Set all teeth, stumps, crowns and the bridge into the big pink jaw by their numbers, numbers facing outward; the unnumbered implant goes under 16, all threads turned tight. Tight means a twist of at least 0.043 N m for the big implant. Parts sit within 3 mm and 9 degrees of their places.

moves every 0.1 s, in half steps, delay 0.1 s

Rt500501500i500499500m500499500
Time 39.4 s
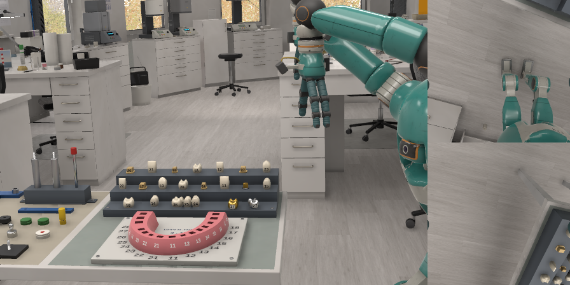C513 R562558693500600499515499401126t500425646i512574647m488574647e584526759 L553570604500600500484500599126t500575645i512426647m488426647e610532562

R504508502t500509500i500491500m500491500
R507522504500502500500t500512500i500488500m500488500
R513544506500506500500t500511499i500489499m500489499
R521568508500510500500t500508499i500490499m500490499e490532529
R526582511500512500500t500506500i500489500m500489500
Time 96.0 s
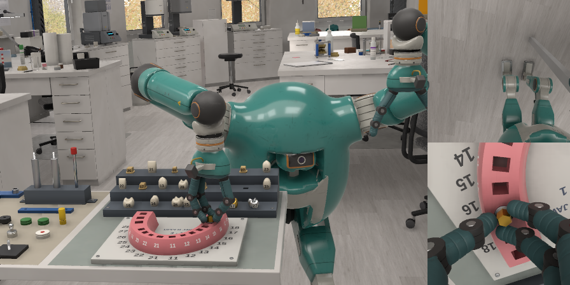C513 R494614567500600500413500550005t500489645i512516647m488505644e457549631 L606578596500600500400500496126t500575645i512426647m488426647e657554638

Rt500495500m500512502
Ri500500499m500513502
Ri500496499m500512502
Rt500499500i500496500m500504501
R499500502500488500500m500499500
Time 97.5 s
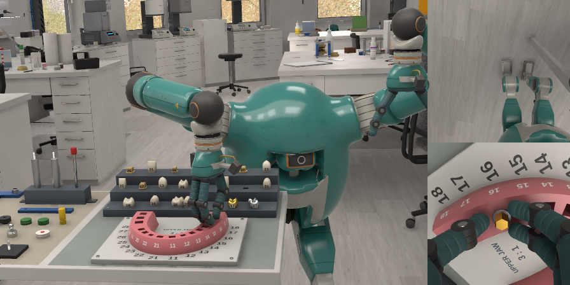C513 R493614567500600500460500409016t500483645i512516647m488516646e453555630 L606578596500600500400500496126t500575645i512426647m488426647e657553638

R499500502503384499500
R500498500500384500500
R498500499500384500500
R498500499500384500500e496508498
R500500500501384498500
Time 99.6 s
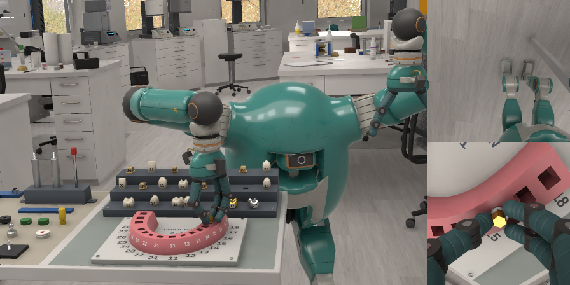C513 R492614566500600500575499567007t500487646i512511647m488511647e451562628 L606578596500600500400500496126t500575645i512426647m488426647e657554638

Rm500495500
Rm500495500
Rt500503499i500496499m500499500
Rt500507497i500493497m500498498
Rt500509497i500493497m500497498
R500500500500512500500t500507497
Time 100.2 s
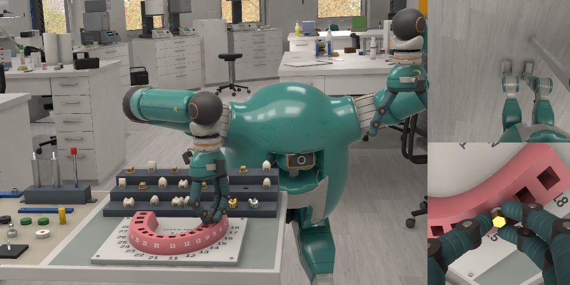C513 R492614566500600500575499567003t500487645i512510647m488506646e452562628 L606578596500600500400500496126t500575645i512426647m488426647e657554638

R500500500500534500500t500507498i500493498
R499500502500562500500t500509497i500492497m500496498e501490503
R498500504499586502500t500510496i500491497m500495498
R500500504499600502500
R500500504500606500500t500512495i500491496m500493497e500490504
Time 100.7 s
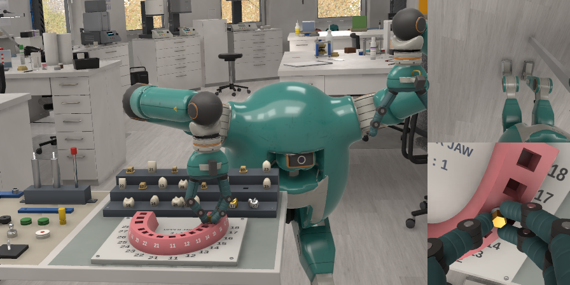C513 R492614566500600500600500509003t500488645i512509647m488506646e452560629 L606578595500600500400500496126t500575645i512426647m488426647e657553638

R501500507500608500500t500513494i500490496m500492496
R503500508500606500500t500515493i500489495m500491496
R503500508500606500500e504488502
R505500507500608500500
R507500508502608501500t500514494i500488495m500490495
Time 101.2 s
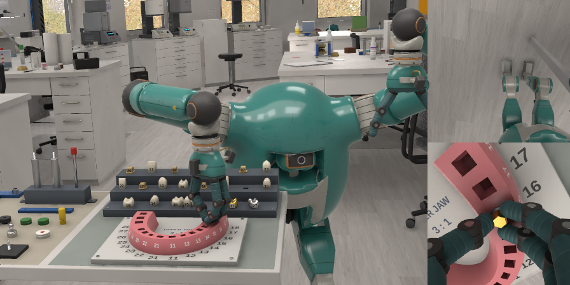C513 R491614567500600499560499420002t500489645i512509647m488506646e452558630 L606578595500600500400500496126t500575645i512426647m488426647e657554638

R508500506502606501500e508486502
R509500504500606500500
R511500505500606500500
R509500504501594498500
R510500503501572498500e507490499
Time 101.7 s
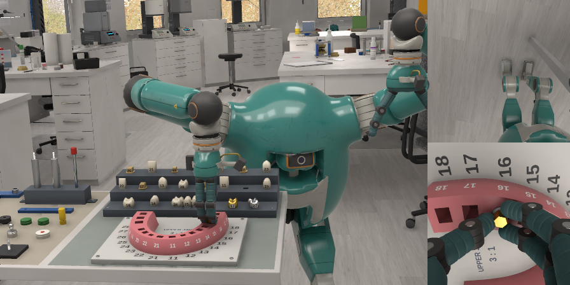C513 R492614567500600500466500406002t500489645i512510647m488507646e452555630 L606578596500600500400500496126t500575645i512426647m488426647e657554638

R510500503500546500500
R508500502502520501500
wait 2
Rt500509495i500491496m500492496
Rt500503499i500497499m500497499
Rt500499500i500501500m500501500
Rt500498500i500502500m500502500
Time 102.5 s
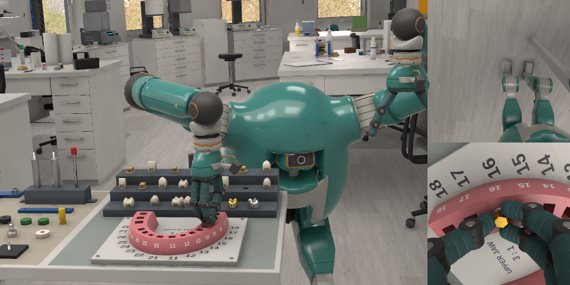C513 R492614568500600500447500415003t500489645i512511647m488508646e453554630 L606578596500600500400500496126t500575645i512426647m488426647e657553638

Rt500496500i500503500m500503500
R507502499500500500500t500495500i500504500m500504500
Ri500506500m500507500
R505500498t500497500m500507500
Ri500505500m500506500
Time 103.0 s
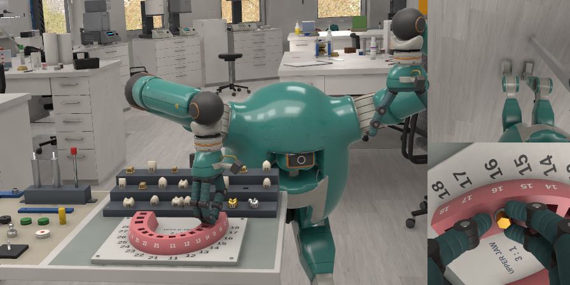C513 R493614568500600500447500415014t500484645i512515646m488514646e453554630 L606578596500600500400500496126t500575645i512426647m488426647e657553638

Rm500502500
R500500500500498500500i500501500m500499500
R497500501500486500500i500499500
R497500501500474500500i500498500
R497500501500470500500
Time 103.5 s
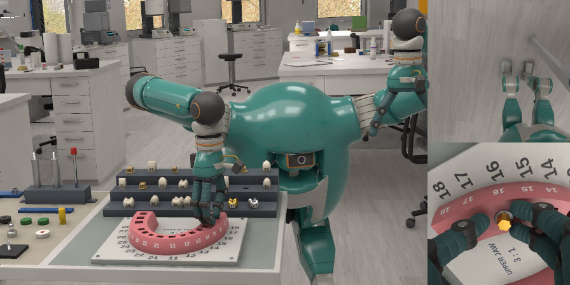C513 R493614568500600500453500412017t500483645i512518646m488517646e453555630 L606578596500600500400500496126t500575645i512426647m488426647e657553638

R498500504500472500500
R500500504500484500500
hold
hold
hold
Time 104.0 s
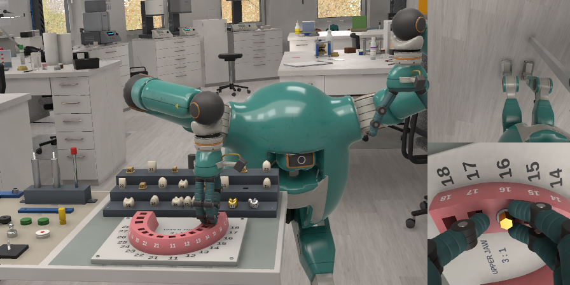C513 R493614568500600500468500405016t500483645i512516646m488516646e452555631 L606578596500600500400500496126t500575645i512426647m488426647e657553638

Rt500504500i500496500m500496500
hold
Rt500504500i500495500m500495500
Rt500504500i500495500m500501500
R500500500t500504501i500501500m500501500
Rt500504501i500501500
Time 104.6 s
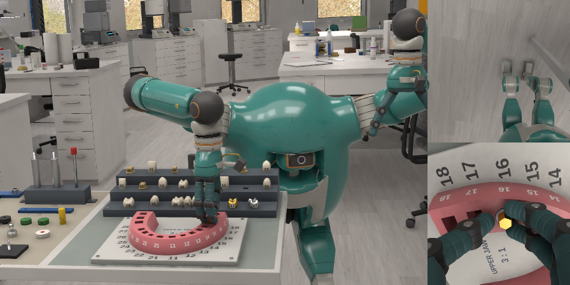C513 R493614568500600500468500405008t500489645i512513647m488515647e452555631 L606578596500600500400500496126t500575645i512426647m488426647e657553638

Rt500505500
Rt500502499i500497499m500497499
Rt500508496i500492497m500492497
Rt500514492i500486495m500486495
Rt500519489i500482493m500483493
hold
R502500501501508498500
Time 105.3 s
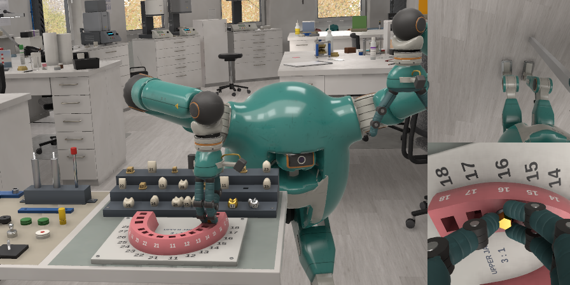C513 R493614568500600500468500405003t500493645i512512647m488513646e452555631 L606578596500600500400500496126t500575645i512426647m488426647e657553638

R502500501501524498500i500483492
R502500501502534501500
R502500501502538501500e506492501
R502500501500540500500
R499500502501540498500
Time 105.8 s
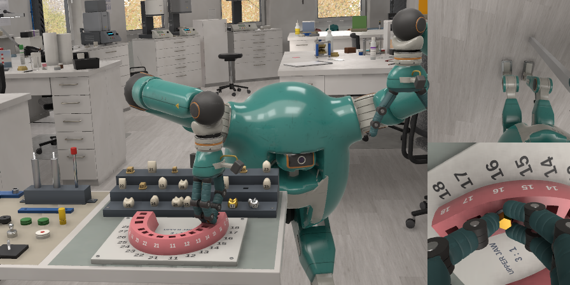C513 R493614568500600499441499419003t500493645i512512647m488514647e453554631 L606578595500600500400500496126t500575645i512426647m488426647e657554638

R499500502503540499500
R499500502502540501500
R499500502502540501500
R499500502501540498500e504492502
R499500502501530498500
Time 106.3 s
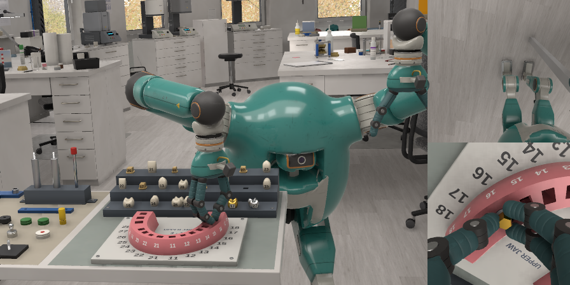C513 R493614567501600499416500446003t500493645i512512647m488514647e454553631 L606578595500600500400500496126t500575645i512426647m488426647e657554638

R498500504502514501500
hold
R498500504503502499500
hold
hold
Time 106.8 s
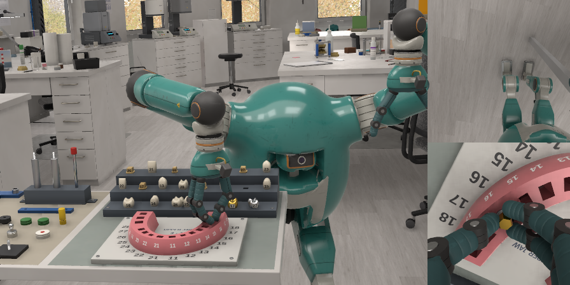C513 R493614567500600499413500451003t500493645i512511647m488514647e454553631 L606578595500600500400500496126t500575645i512426647m488426647e657554638

R497498505t500516491i500486494m500484494
Rt500505496i500494497m500492497
Rt500493500i500503499m500500499
Rt500489501i500506500m500503500
R498496504t500488501i500507500m500504500
Rt500493501i500505500
R500500500500498500500t500498500i500503500m500501500
R496502498500486500500i500500501
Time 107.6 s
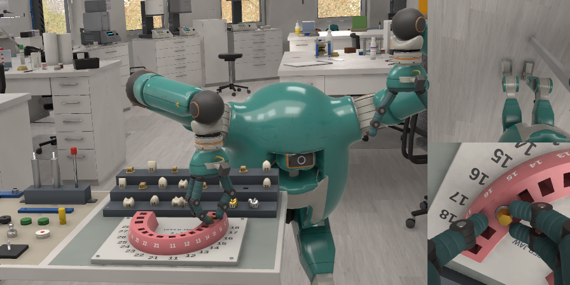C513 R493613568501600500413501451020t500481645i512518646m488518647e454552631 L606578596500600500400500496126t500575645i512426647m488426647e657554638

R491502496500474500500i500499500
R494500499500470500500
R499500502500470500500
R502500501500482500500
R502500501500494500500
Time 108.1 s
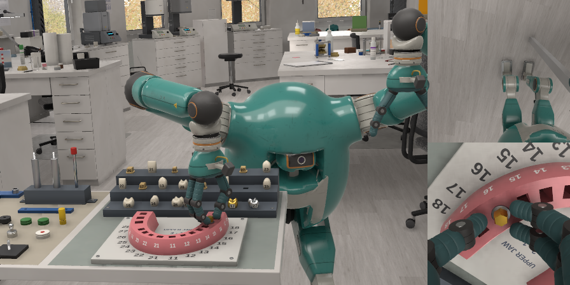C513 R492614568501600500426500432020t500481645i512518646m488518647e453554631 L606578596500600500400500496126t500575645i512426647m488426647e657554638

hold
hold
Rt500504500i500496500m500496500
Rm500495500
Rt500504500i500495500m500495500
Rt500504500i500495500m500495500
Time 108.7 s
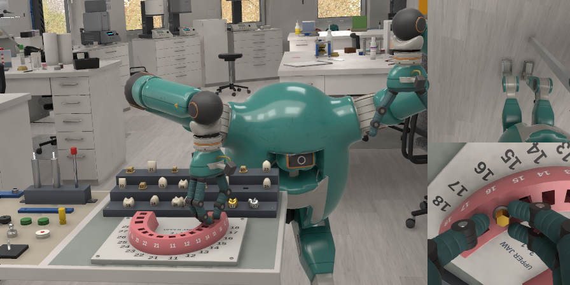C513 R492614568501600500427500432013t500484645i512515646m488514647e453554631 L606578596500600500400500496126t500575645i512426647m488426647e657554638

Rt500504500i500495500m500495500
Rt500504500i500501500m500495500
Rt500504500i500501500m500495500
Rt500505500m500495500
Rt500504498i500494498m500496498
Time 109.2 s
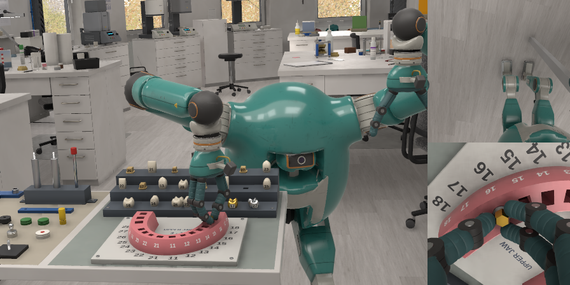C513 R492614568501600500427500432004t500489646i512513647m488508647e453554631 L606578596500600500400500496126t500575645i512426647m488426647e657554638

Rt500513493i500486494m500490494
Rt500521488i500479491m500483491
Rt500516491i500483493m500487493
R500500500500502500500t500515492i500484493m500488494
R500500500501510498500
R500500500501518498500
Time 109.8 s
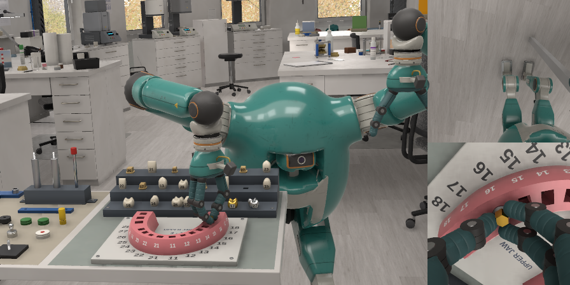C513 R492614568501600500424500435002t500491645i512512647m488507646e453554631 L606578596500600500400500496126t500575645i512426647m488426647e657554638

R500500500500522500500t500516491i500483493m500487493
R500500500500524500500t500519489i500482492m500485492e507490499
R500500500501524498500t500521488i500481491m500483491
R500500500501522498500t500522488i500480491m500482491
hold
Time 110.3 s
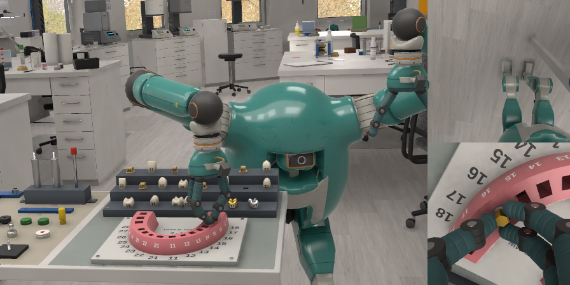C513 R492614568501600500413500451001t500491645i512512647m488507646e453552631 L606578596500600500400500496126t500575645i512426647m488426647e657554638

R500500500502504501500
hold
hold
R500498500501502498500t500511495i500490496m500491496
Rt500501500i500500501m500499500
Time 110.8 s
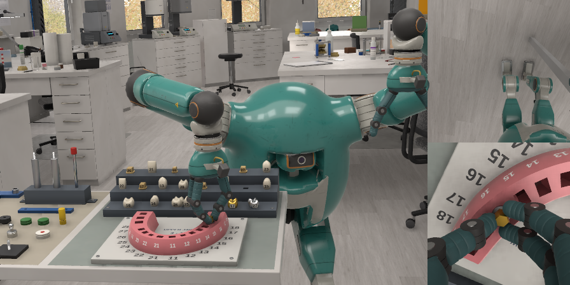C513 R492614568500600500412500452002t500491645i512512647m488507646e454552631 L606578596500600500400500496126t500575645i512426647m488426647e657554638

Rt500498500i500502500m500502500
Rt500497500i500503500m500503500
R500498500t500497499i500504499m500504499
Rt500494500i500506500m500508500
Ri500503500m500508500
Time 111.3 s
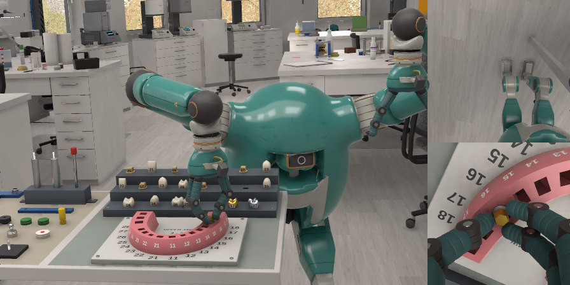C513 R492613568501600500412501453011t500486645i512516647m488512646e454552631 L606578596500600500400500496126t500575645i512426647m488426647e657554638

hold
R501494503t500496500i500501499m500504500
R502482505i500501500
R505468525500498500500
R513460554500494500500
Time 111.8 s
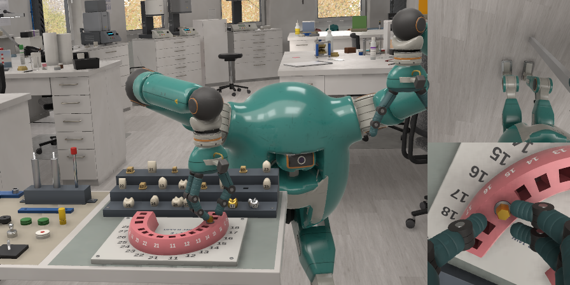C513 R493610570501600500412501452022t500480645i512519647m488518646e453551633 L606578595500600500400500496126t500575645i512426647m488426647e657554638

R521456578500490500500
R527458594500486500500
R527462598501484498500e464496536
R525468593503486499500e467508526
R519476573502490501500e478506516
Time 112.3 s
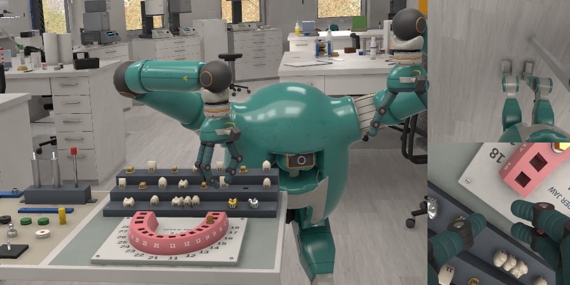C513 R500599594501600500419500442022t500480645i512519647m488519646e443548643 L606578596500600500400500496126t500575645i512426647m488426647e657554638

R514484547502494501500
R509490527
hold
hold
hold
